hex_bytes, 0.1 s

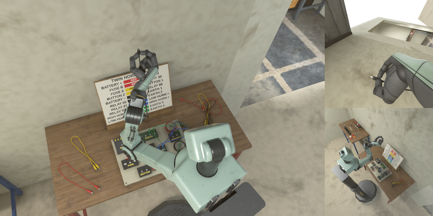R -75 770 792, -44 -43 79, 88 0 48, 0, tips 23 43 129, 25 66 130, 8 54 76, -13 51 67. Base. Camera 1574, 2 83 56, 100 -3 0

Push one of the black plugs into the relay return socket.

7F891A81981C802807FFF800800800800800800800800800800800800800800800
